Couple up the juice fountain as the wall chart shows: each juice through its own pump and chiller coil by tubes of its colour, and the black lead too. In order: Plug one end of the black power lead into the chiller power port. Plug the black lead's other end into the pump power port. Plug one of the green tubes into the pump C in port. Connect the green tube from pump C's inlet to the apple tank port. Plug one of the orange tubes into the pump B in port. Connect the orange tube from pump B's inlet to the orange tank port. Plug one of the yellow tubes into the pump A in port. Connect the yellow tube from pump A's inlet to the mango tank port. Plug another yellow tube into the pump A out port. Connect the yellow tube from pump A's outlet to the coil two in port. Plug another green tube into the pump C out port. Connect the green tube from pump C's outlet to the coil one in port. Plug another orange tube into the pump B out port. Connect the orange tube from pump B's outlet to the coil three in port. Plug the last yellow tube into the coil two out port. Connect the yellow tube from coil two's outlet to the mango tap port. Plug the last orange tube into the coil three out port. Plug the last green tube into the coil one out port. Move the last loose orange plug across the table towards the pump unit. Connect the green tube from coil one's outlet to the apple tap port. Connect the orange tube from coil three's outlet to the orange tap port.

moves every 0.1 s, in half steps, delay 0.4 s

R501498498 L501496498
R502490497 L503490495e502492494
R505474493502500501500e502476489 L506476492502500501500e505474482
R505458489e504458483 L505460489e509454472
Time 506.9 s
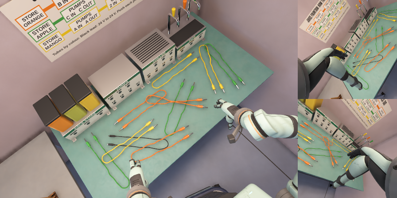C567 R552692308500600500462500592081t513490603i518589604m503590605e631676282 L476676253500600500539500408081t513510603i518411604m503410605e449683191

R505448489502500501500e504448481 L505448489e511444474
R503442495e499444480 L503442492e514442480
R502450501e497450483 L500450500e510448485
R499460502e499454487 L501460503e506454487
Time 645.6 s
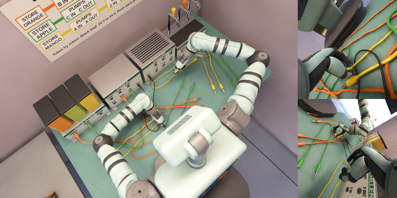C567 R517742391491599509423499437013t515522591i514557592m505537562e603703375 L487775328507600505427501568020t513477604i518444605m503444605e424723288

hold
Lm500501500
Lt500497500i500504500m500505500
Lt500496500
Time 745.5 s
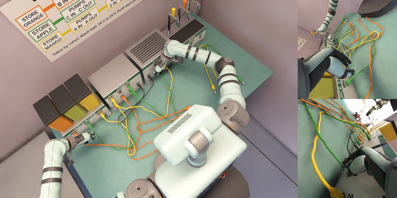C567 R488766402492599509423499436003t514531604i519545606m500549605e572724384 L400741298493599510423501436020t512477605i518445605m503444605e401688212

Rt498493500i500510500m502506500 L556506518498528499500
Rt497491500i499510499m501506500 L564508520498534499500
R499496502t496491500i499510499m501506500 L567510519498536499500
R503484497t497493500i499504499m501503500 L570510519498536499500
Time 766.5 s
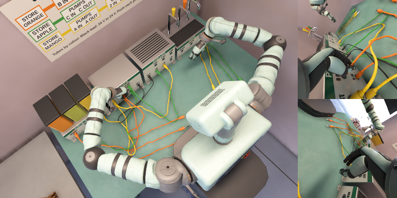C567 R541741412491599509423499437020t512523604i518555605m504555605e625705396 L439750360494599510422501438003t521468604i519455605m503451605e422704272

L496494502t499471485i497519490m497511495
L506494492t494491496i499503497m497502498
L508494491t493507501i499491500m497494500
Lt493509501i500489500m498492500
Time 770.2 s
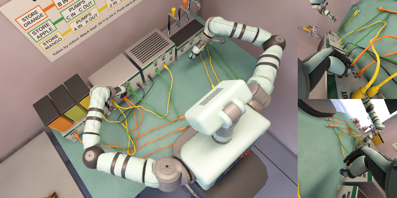C567 R540742413491599508423499437020t512523604i518555605m504555605e625704396 L437750361493599510422501437005t518468604i518453605m503450605e422703272

L506472489500502500500t500499500i500501500m500500499
L518466481500510500500t501498500
L527468473500520500500
L533480470500528500500
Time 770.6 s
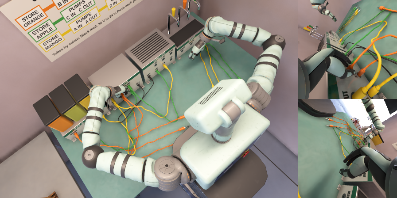C567 R540742413492599508423499437020t512523604i518555605m504555605e625704396 L437750362493599510423501437021t512478604i518444605m503444606e422703272

L537492468498534499500m500500501
L538498469498536499500
L538498469498538499500
L538498467498538499500
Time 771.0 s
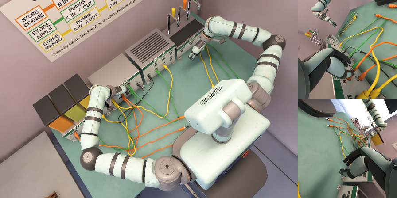C567 R540742413491599508423499437020t512523604i518555605m504555605e625704396 L440744358493599511418501443020t512477604i518445605m504444605e422700270

L538498467498536499500
L538498467498536499500
L538498467498536499500
L538498469500536500500
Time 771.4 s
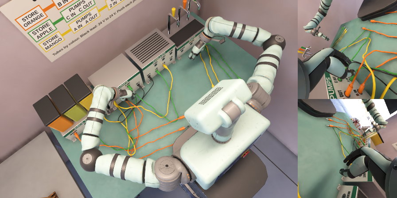C567 R540742413492599508423499437020t512523604i518555605m504555605e625704396 L449743352497599512406501467020t512477604i518445605m503444606e422700269

L538498469500536500500e501494511
L537498468497536500500
L537498468497536500500
L540496468498536499500
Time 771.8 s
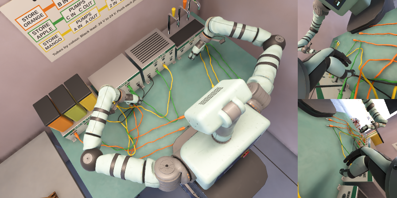C567 R540742413492599508423499437020t512523604i518555605m504555605e625704396 L456743345500599512400501491020t512477604i518445605m503444606e422701270

L540498468498536499500
L537498468500536500500
L537498468500536500500
L537498468498536499500
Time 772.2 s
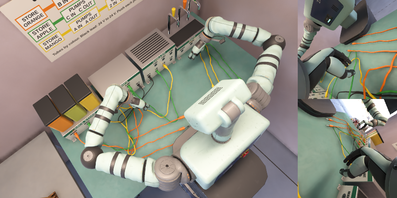C567 R540742413492599508423499437020t512523604i518555605m504555605e625704396 L465743339503599511402500519020t512477604i518445605m503444606e422700272

L537498468497536500500
L540498468499536502500
L538498469500536500500
L538498469498536499500
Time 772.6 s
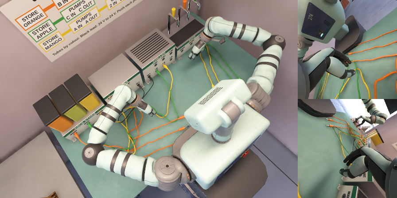C567 R540742413492599508423499437020t512523604i518555605m504555605e625704396 L473743332506599510411501546020t512477604i518445605m503444606e423701275

L538496467500536500500e511478527
L540498468500536500500e514434530
L538502469500536500500e522422536
L533522473500532500500e521470538
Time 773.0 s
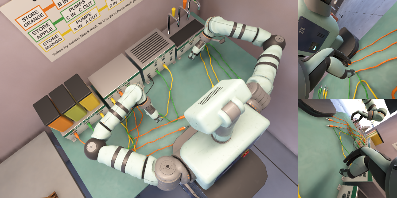C567 R540742413492599508423499437020t512523604i518555605m504555605e625704396 L483743324508599507430501571020t512477604i518445605m503444606e425701281

L526544475498526499500e514518533
L514566483498514499500
L505574494500504500500
L501558498
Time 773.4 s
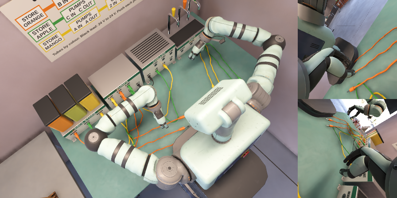C567 R540742413492599508423499437020t512523604i518555605m504555605e625704396 L492744317509599504453500588020t512477604i518445605m503444606e428690288

L500534497
L500514497
hold
hold
